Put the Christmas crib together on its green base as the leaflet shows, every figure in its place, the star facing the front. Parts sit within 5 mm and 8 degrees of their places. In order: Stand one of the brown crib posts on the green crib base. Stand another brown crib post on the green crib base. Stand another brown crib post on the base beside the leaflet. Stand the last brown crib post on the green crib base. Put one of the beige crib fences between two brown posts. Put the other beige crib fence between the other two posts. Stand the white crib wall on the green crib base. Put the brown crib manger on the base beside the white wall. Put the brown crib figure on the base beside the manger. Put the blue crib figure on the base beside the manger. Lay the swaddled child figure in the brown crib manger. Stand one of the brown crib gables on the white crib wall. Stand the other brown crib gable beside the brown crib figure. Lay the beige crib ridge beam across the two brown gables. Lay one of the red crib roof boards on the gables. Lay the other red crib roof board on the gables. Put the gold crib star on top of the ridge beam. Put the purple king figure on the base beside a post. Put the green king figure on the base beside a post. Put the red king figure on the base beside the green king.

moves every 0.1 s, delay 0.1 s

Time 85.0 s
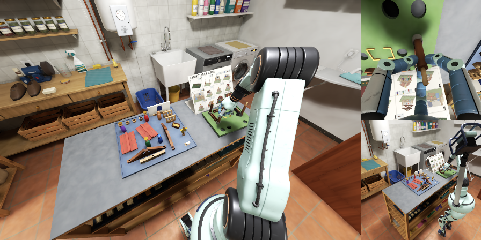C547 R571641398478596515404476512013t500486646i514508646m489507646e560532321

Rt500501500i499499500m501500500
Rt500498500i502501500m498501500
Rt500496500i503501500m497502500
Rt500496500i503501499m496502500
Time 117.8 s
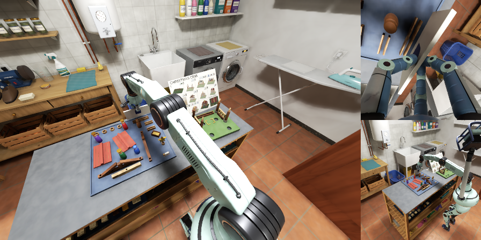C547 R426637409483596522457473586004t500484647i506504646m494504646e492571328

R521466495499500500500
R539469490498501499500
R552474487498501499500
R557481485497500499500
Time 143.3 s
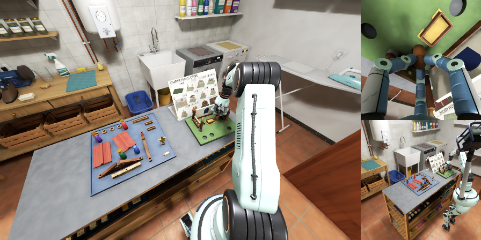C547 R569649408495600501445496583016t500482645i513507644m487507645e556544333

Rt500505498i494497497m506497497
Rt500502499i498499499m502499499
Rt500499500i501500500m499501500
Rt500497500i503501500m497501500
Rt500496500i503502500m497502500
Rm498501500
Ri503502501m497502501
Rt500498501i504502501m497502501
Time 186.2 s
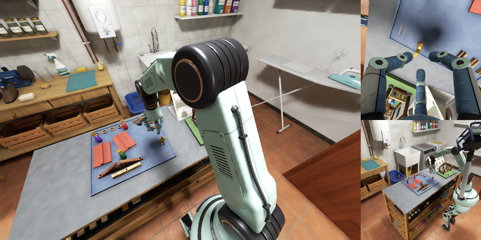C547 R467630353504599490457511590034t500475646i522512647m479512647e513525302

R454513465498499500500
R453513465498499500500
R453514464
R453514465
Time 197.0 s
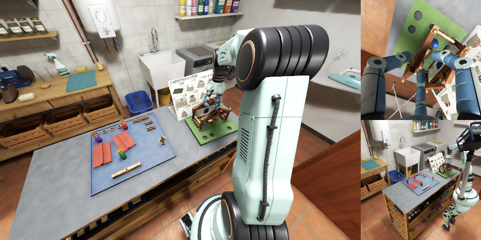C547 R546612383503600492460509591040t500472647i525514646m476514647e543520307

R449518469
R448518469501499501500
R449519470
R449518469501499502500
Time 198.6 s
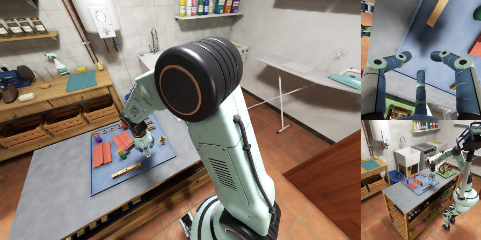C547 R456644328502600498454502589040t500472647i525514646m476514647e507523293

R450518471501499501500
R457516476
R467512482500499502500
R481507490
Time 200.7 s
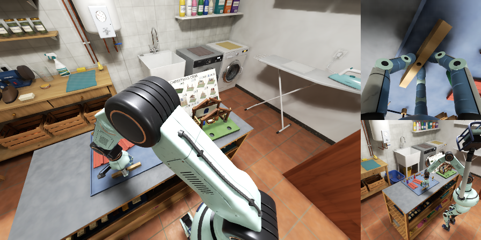C547 R430662314500600500453500588023t500481648i517510647m484510648e487537292

Rt500504498i498498498m503497498
Rt500509497i497496497m508494496
Rt500512496i493494496m511492495
Ri493494496
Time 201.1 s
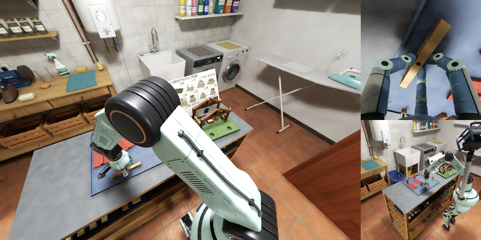C547 R430662314500600500453500588018t500482647i514509646m487509646e487537292

R500495500m506492496
R500487500i497493498m502492498
R500481500i499493498m500492498
R500480500
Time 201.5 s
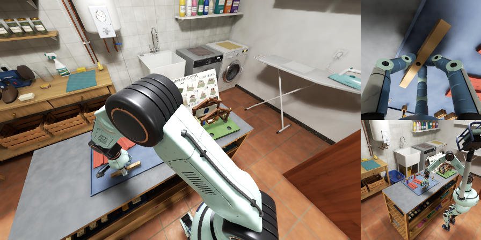C547 R430658314500600500453500588014t500481648i511509645m491509645e488536291

R500485500
R500494500i495495497m505494496
hold
hold
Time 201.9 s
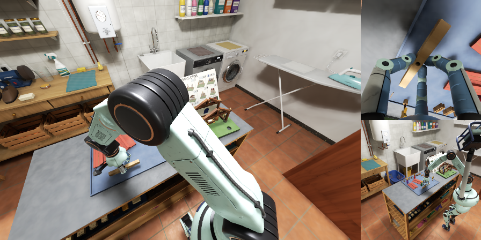C547 R430653314500600500453500588014t500481648i510508645m491508645e491533290

R504487503500499499500
R510475507500496499500
R526475518500491500500
R541482530500486499500
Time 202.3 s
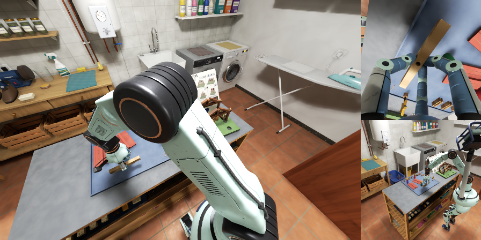C547 R433646316500600500449500586013t500481648i509509645m492509644e494530290

R549485535500483498500
R550485535500483498500
R549485535500483498500
R550485537500483498500
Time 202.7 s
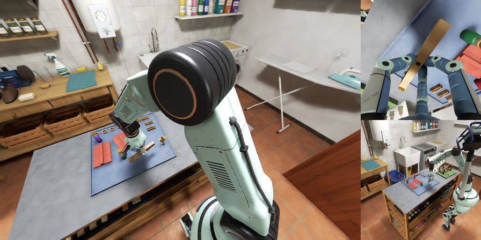C547 R455639331501600500429501571013t500481648i509509645m492509644e507523292

R550486536500483498500
R550485536500483498500
R550485536500482498500
R551485536500482498500
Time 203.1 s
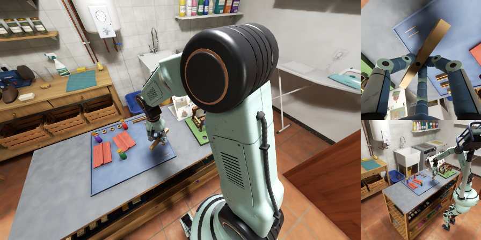C547 R476633347503600500413502550013t500481648i509509645m492509644e519519294

R550485536501483498500
R549485536501483498500
R549485536500483497500
R550485536500483497500
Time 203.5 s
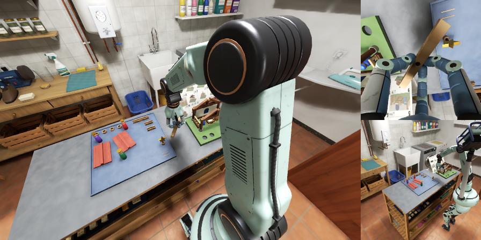C547 R498626362504600501403504526013t500481648i509509645m492509644e527517296

R551485537500483498500
R550486537500483498500i497494497m503493497
R550486536500483497500
R550485536500482497500
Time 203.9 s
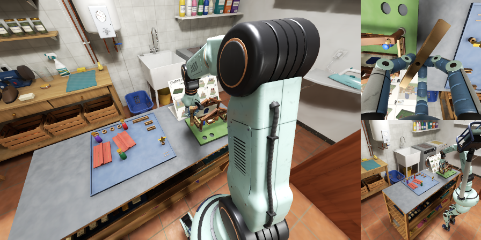C547 R520620378506600501400506500013t500481648i509509644m492509644e533518301

R549485536499483498500
R550485537499483498500
R550486536500483498500
R546489533500484498500
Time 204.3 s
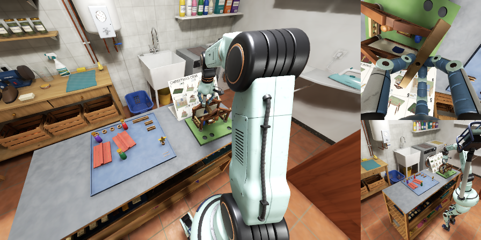C547 R542613394507600501404507473013t500481648i509509644m492509644e539523310

R532501523500489498500
R518512514500493498500
R507510506
hold
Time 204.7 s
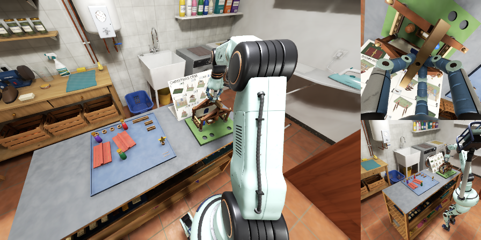C547 R554614403509600502409509459013t500481648i509509644m492509644e545528318

hold
Rt500511495i498494498
R500501500
R500503500501501500500
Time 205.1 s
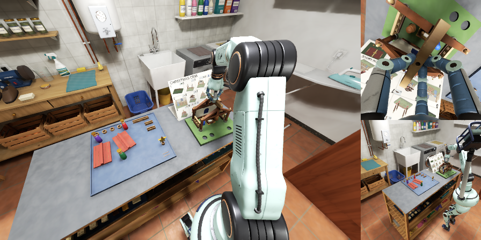C547 R554614403509600502409509459013t500481648i509509644m492509644e545529318

R499505499
R499505499501501499500
R500505500
R500506500
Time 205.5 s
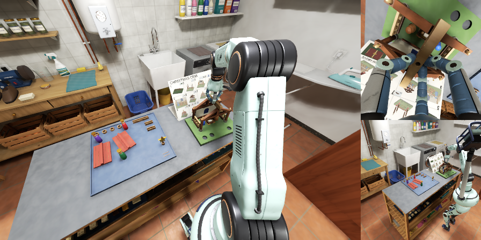C547 R554616403510599503409510461013t500481648i509509644m492509644e544528318

R500506500
R500505500
R500505500m502492498
R500506500
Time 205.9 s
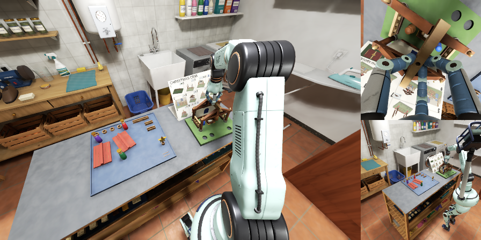C547 R554618403510599503409511461013t500481648i509509644m492509644e544529319

R500505500
R500503500i497495497m504494497
hold
hold
Rt500509496i498496499m502495498
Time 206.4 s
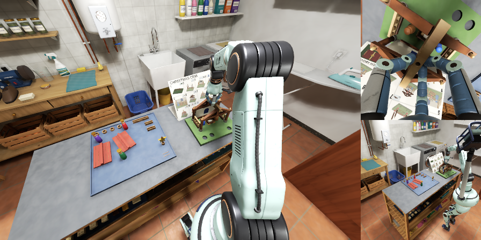C547 R554620403510599504409511461013t500482647i509509644m492509644e544529319

Rt500502498i504499501m495499500
Rt500494499i511503502m487504502
Rt500492499i514504502m485505502
Rt500493500i513505502m486505502
Ri506503501m494502501
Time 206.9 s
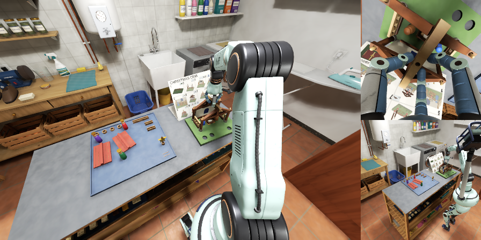C547 R554621403510599503409511461032t500475646i520512646m480512646e544529319

Rt500499500
hold
R500494500i499500500
R500482500
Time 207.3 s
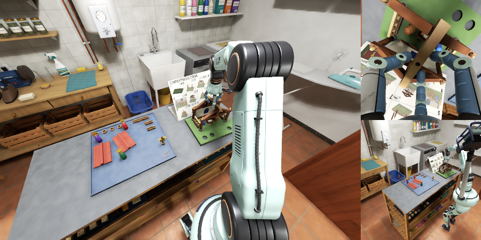C547 R554620403510599503409511461039t500473647i524514647m476514647e544529319

R494472497501504501500
R481467493501510501500
R466476487501517501500
R454497482502524502500
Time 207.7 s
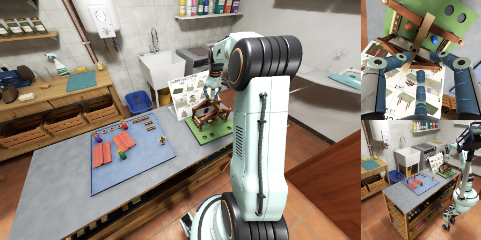C547 R548608401509599504405510471038t500473647i523514647m476514647e543526315

R447512480502528503500
R445516479502529503500
R446516479502529503500
R446515479502529503500
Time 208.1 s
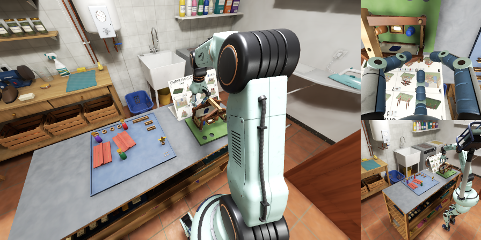C547 R525613392508600504401508513038t500473647i523514647m476514647e536523309

R446516479501529503500
R446516479501529503500
R445517479501529503500
R445516479502529503500
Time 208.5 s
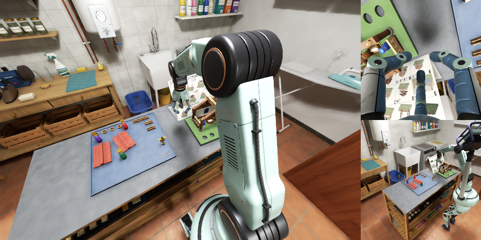C547 R501620382507600503416504554038t500473647i523514647m476514647e528523307

R446516479501529503500
R447516479501529503500
R446516480501529503500
R445516479501529503500
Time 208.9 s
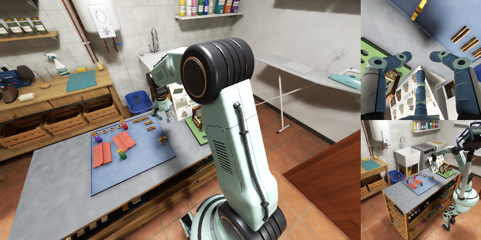C547 R481626374506600503442501582038t500473647i523514647m476514647e518525306

R445516479501529503500
R446516479501529503500
R447516479500529503500
R446516479500529503500
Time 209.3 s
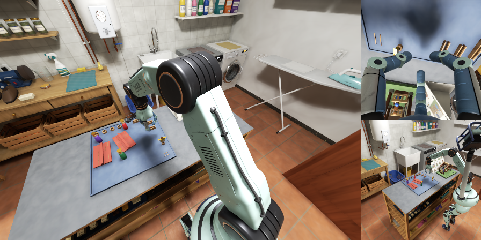C547 R457633365504600503483498598038t500473647i523514647m476514647e507531306

R446516480500529503500
R445517479500529503500
R445517479500529503500
R446516479500529503500
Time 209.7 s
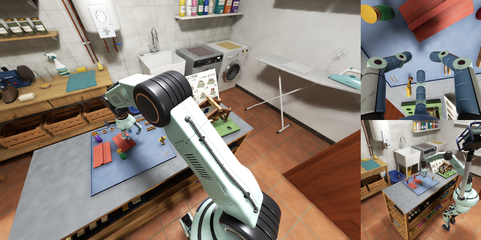C547 R429641354502600501532498595038t500473647i523514647m476514647e493541306

R446516480500529503500
R446516480500529502500
R446516480500529502500
R447516480500528503500
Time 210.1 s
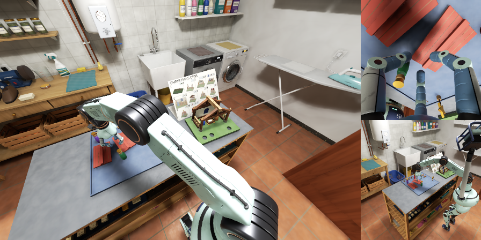C547 R406648345500600501569499572038t500473647i523514647m476514647e479556304

R455514483500524503500
R466511487500518502500
R479507492499512501500
R491503497500505501500
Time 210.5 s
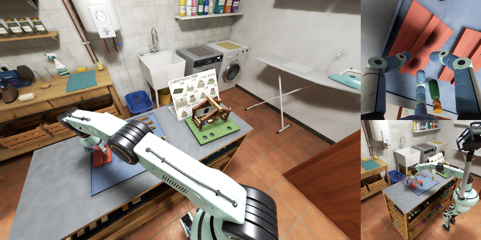C547 R388654338499600501589501546038t500473647i523514647m476514647e467576300

hold
hold
hold
hold
